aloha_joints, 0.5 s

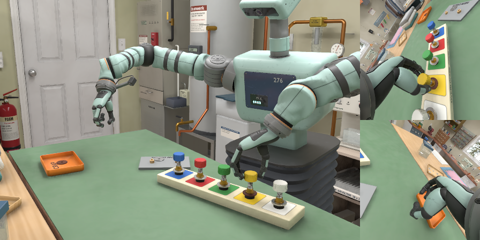R joints 77 93 -68 104 114 -52 29, 540 -328 979, -5 17 -98, 96 29 0, 14, tips 14 20 90, 14 58 92, 6 36 62. L joints 120 75 -119 116 104 -29 20, 499 170 945, -1 1 -100, -67 75 2, 33, tips 13 -16 105, 20 -62 106, 5 -62 105. Torso joints 204. Base. Camera 1191 576 1263, -72 -65 -23, -67 74 0
[2.094, 1.308, -2.074, 2.028, 1.814, -0.510, 0.347, 0.41, 0.013, -0.016, 0.105, 0.020, -0.062, 0.106, 0.005, -0.062, 0.105, 1.348, 1.621, -1.187, 1.813, 1.990, -0.910, 0.514, 0.18, 0.014, 0.020, 0.090, 0.014, 0.058, 0.092, 0.006, 0.036, 0.062, 0.204, 0.000, 0.000, 0.000]

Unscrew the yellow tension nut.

[1.664, 1.193, -1.521, 1.626, 2.712, -1.268, -0.892, 0.42, 0.012, -0.016, 0.105, 0.021, -0.062, 0.106, 0.005, -0.063, 0.105, 1.347, 1.621, -1.187, 1.812, 1.989, -0.909, 0.513, 0.18, 0.014, 0.019, 0.091, 0.014, 0.058, 0.092, 0.006, 0.037, 0.062, 0.204, 0.000, 0.000, 0.000]
